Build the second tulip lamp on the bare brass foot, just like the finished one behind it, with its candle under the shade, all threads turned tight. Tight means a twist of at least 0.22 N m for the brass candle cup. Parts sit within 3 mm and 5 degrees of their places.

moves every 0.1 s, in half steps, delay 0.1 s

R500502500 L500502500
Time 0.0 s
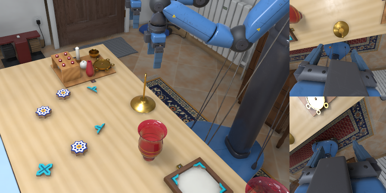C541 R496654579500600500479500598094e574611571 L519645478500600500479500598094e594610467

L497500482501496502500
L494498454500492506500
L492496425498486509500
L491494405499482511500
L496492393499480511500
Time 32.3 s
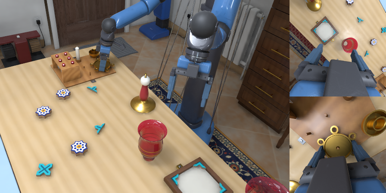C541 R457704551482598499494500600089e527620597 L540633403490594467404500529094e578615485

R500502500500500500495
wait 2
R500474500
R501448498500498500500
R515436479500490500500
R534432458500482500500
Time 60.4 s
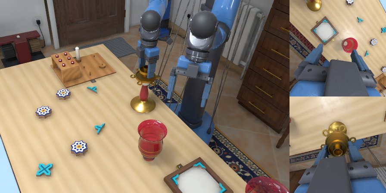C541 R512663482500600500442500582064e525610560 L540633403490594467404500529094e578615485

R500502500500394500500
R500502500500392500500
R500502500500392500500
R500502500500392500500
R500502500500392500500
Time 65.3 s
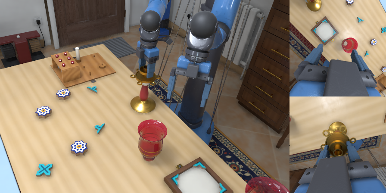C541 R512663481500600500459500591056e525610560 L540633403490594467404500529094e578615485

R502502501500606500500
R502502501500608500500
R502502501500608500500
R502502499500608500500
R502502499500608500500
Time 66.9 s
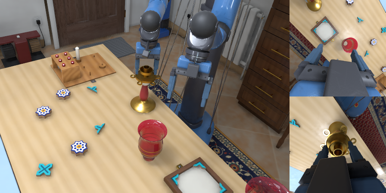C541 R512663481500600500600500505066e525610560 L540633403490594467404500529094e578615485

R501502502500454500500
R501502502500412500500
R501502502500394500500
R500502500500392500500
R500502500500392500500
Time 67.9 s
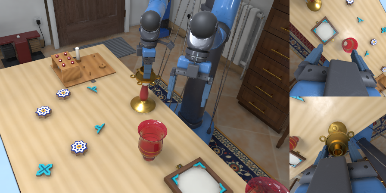C541 R512663481500600500481500598064e525610560 L540633403490594467404500529094e578615485

R500502500500392500500
R500502500500392500500
R500502500500392500500
R500502500500392500500
R500502500500392500500
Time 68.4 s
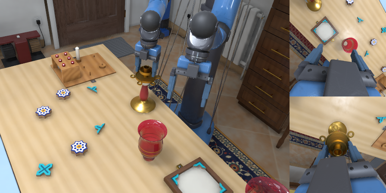C541 R512663481500600500406500533064e525610560 L540633403490594467404500529094e578615485

R500502500500392500500
R500502500501392502500
R500502500501392502500
R502502501500392500500
R501502502500394500500
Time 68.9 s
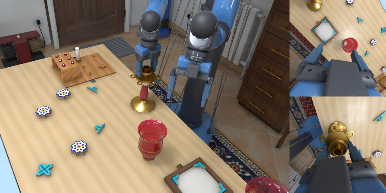C541 R512663481500600500424500434064e525610560 L540633403490594467404500529094e578615485

R500502500500394500500
R500502500500392500500
R500502500500392500500
R500502500500392500500
R500502500500392500500
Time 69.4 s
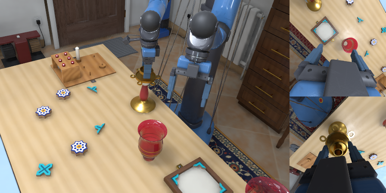C541 R512663481500600500519500402064e525610560 L540633403490594467404500529094e578615485

R500502500500392500500
R500502500500394500500
R500502500500402500500
R500502500500438500500
R500502500498478501500
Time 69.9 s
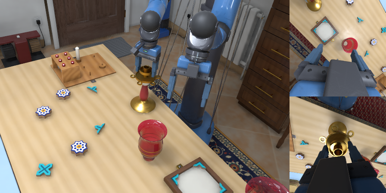C541 R512663481500600500591500459064e525610560 L540633403490594467404500529094e578615485

hold
R501502502500502500486
hold
hold
hold
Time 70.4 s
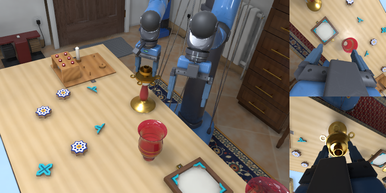C541 R512663482500600500593500463064e525610560 L540633403490594467404500529094e578615485

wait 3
R500502500500500500491
hold
hold
R500502500500546500500
R500502500500592500500
R500502500500606500500
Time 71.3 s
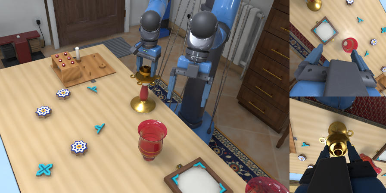C541 R512663482500600500581500441056e525610560 L540633403490594467404500529094e578615485

R500502500500608500500
R500502500500608500500
R498502501500608500500
R498502501500608500500
R498502501500608500500
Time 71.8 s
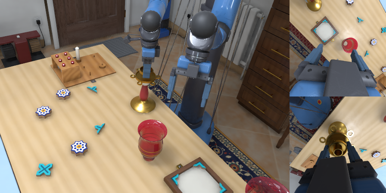C541 R512663481500600500490500401056e525610560 L540633403490594467404500529094e578615485

R498502501500608500500
R499502502500608500500
R499502502500606500500
R501502502500606500500
R501502502500608500500
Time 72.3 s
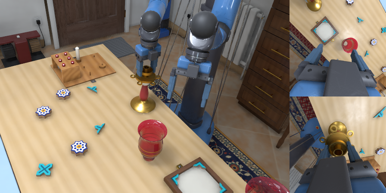C541 R512663481500600500409500458056e525610560 L540633402490594467404500529094e578615485

R501502502500608500500
R501502502500608500500
R501502502500608500500
R501502502500608500500
R501502502500608500500
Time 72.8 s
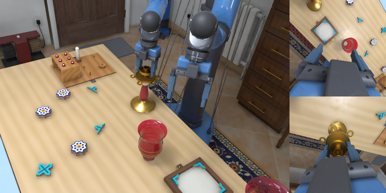C541 R512663481500600500418500558056e525610560 L540633403490594467404500529094e578615485

R501502502500608500500
R501502502500608500500
R501502502500608500500
R501502502500606500500
R501502502500608500500
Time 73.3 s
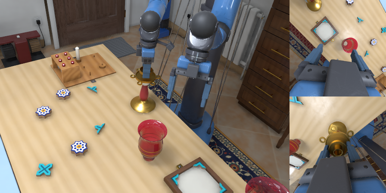C541 R512663481500600500509500600056e525610560 L540633403490594467404500529094e578615485

R502502499500608500500
R502502499500608500500
R500502500500608500500
R500502500500608500500
R500502500500600500500
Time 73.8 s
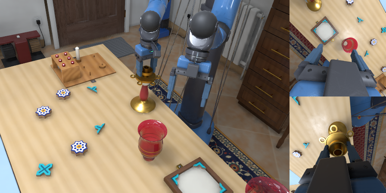C541 R512663482500600500591500542056e525610560 L540633403490594467404500529094e578615485

R500502500500562500500
hold
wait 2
R500502500500500500510
R500502500500500500508
hold
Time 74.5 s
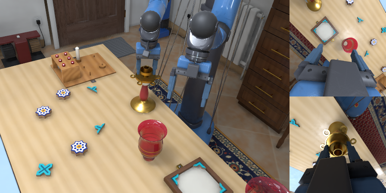C541 R512663482500600500600500506056e525610560 L540633403490594467404500529094e578615485

hold
hold
hold
R500502500500476500500
R500502500500430500500
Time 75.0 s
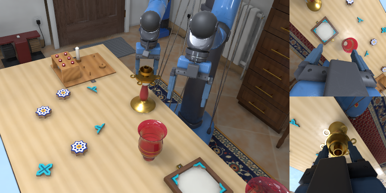C541 R512663482500600500600500506064e525610560 L540633403490594467404500529094e578615485

R500502500500400500500
R500502500500394500500
R500502500500394500500
R500502500500392500500
R500502500500392500500
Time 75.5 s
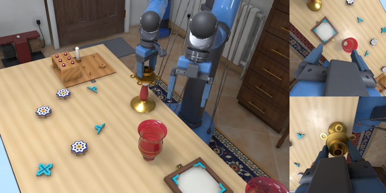C541 R512663481500600500560500580064e525610560 L540633403490594467404500529094e578615485

R500502500500392500500
R500502500500392500500
R500502500500392500500
R501502502500394500500
R501502502500394500500
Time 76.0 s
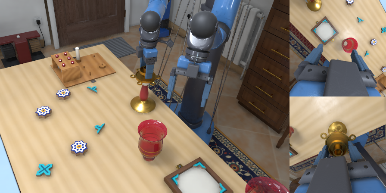C541 R512663481500600500460500592064e525610560 L540633403490594467404500529094e578615485

R500502500500392500500
R500502500500392500500
R500502500500392500500
R500502500500392500500
R500502500500392500500
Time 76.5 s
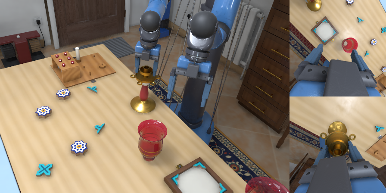C541 R512663482500600500401500512064e525610560 L540633403490594467404500529094e578615485

R500502500500392500500
R500502500500392500500
R500502500500392500500
R500502500500392500500
R502502499498394501500
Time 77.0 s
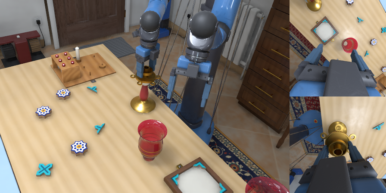C541 R512664481500600500440500420064e525610560 L540633403490594467404500529094e578615485

R502502499498394501500
R501502502501392502500
R500502500501392502500
R500502500500392500500
R500502500500392500500
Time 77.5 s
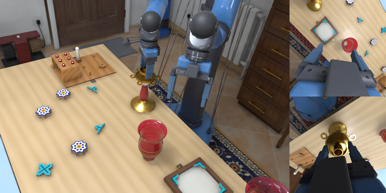C541 R512664481500600500538500408064e525610560 L540633403490594467404500529094e578615485

R500502500500392500500
R500502500500418500500
R500502500500462500500
hold
hold
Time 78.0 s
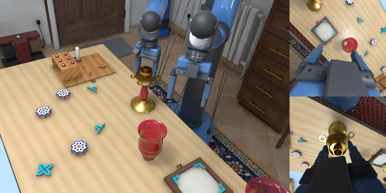C541 R512664481500600500593500463064e525610560 L540633403490594467404500529094e578615485

R500502500500500500486
hold
hold
hold
hold
hold
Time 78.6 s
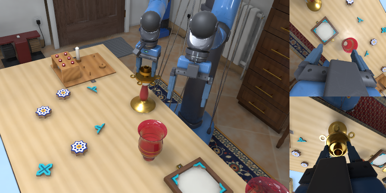C541 R512664481500600500593500463056e525610560 L540633403490594467404500529094e578615485

R501502502500500500492
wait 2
R501502502500544500500
R501502502500586500500
R501502502500598500500
R500502500500600500500
R500502500500602500500
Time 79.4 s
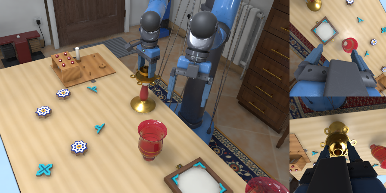C541 R512664481500600500554500416056e525610560 L540633403490594467404500529094e578615485

R500502500500600500500
R500502500500600500500
R500502500500600500500
R500502500500600500500
R500502500500600500500
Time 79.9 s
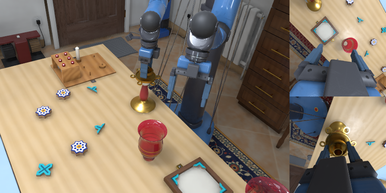C541 R512664481500600500461500408056e525610560 L540633403490594467404500529094e578615485

R500502500500600500500
R500502500500600500500
R500502500500600500500
R500502500500600500500
R500502500500600500500
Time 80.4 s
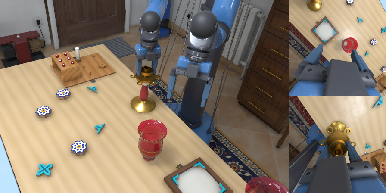C541 R512664481500600500402500480056e525610560 L540633403490594467404500529094e578615485

R500502500500600500500
R500502500500600500500
R500502500500600500500
R500502500500600500500
R500502500500600500500
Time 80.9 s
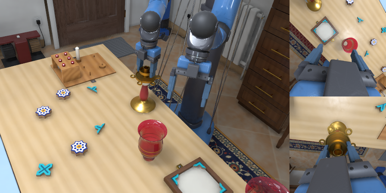C541 R512664481500600500428500569056e525610560 L540633403490594467404500529094e578615485

R500502500500600500500
R500502500500600500500
R500502500500600500500
R500502500500598500500
R500502500500590500500
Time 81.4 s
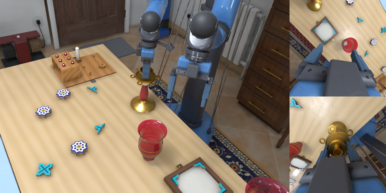C541 R512664481500600500516500599056e525610560 L540633403490594467404500529094e578615485

R500502500500580500500
R500502500500568500500
R501502502500558500500
R501502502500544500500
R501502502500532500500
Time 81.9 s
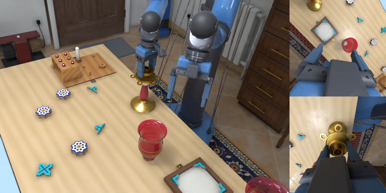C541 R512664481500600500573500568056e525610560 L540633403490594467404500529094e578615485

R500502500500520500500
R500502500500512500500
R500502500500508500500
R500502500500506500500
R500502500500506500500
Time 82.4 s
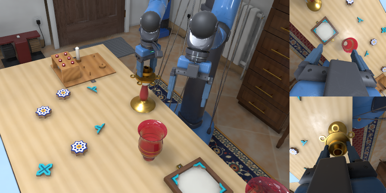C541 R512664481500600500581500559056e525610560 L540633403490594467404500529094e578615485

R500502500500508500500
hold
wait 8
R500502500500502500512
hold
hold
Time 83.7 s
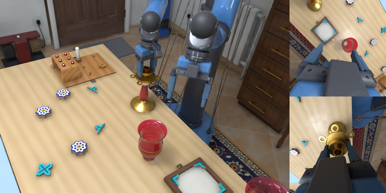C541 R512664481500600500582500557056e525610560 L540633403490594467404500529094e578615485

hold
R500502500500502500500
hold
R501486502
R501460502
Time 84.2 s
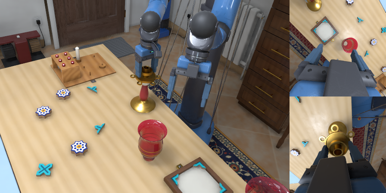C541 R512664481500600500583500555068e525610560 L540633403490594467404500529094e578615485

R492454517500492500462
R475466544501480502500
R460488569501472502500
R454508583501466502500
R450520584503462503500
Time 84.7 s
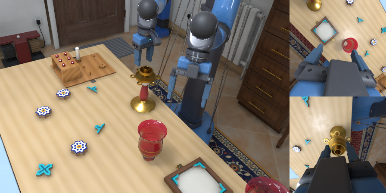C541 R507655490499600499575501566045e525613567 L540633402490594467404500529094e578615485

R446522577503462503500
R442522568501464504500
R436522556501464504500
R431520545501462504500
R427520536501462504500
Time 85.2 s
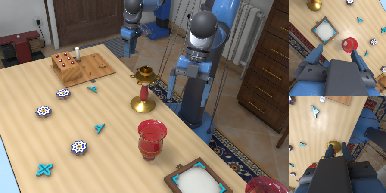C541 R492660510497600499547502588030e524618583 L540633403490594467404500529094e578615485

R422520527501464504500
R416520520501464504500
R415520515501462504500
R415520515501462504500
R417520514501464504500
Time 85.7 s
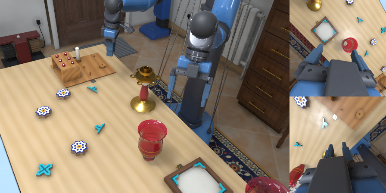C541 R469665518494600498512502599030e519617583 L540633403490594467404500529094e578615485

R417520516501464504500
R415520517501462504500
R417520516501462504500
R417518514501462504500
R417518514501464504500
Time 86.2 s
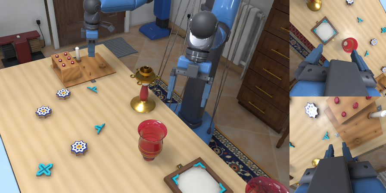C541 R446670522493600497476502597030e508614579 L540633403490594467404500529094e578615485

R421518515499466504500
R431516512499468504500
R447514510501476502500
R462510506501484502500
R476506504501490502500
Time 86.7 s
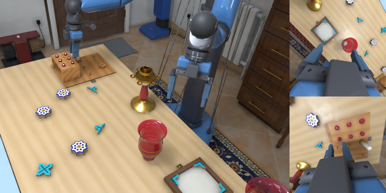C541 R426674526492600494448501585030e495608575 L540633403490594467404500529094e578615485

hold
hold
hold
hold
hold
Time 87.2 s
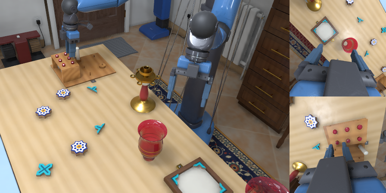C541 R423675527491599494444500583030e493607575 L540633403490594467404500529094e578615485

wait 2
R499522496
R498540494
R498542494
R499538496
R501532498
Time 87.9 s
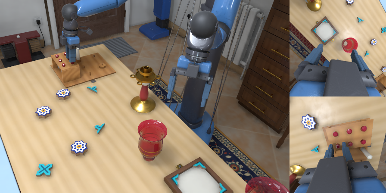C541 R422682525492599494444500583030e491605573 L540633403490594467404500529094e578615485

R500524500
R500512500
R500504500500498500500
hold
R500502500500500500497
